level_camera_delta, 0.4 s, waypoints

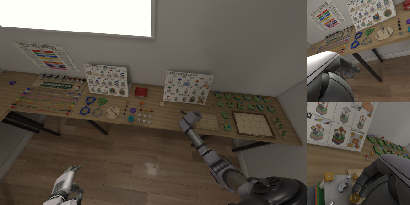R 316 855 375, 0 100 -1, 76 0 66, 18, tips 15 30 124, 22 64 125, 5 63 125, -12 42 56, -28 39 52. L -381 690 -34, 0 100 0, 47 0 -88, 96, tips 15 12 123, 26 -105 124, 5 -106 125, -16 -106 122, -40 -102 103. Base. Head -28 58. Camera 961, 0 85 53, 100 0 0

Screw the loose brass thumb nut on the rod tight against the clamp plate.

R500502499500430501501t500499500i500500500m500500500r500500500l500500500 L500500500500500500500 B500500500
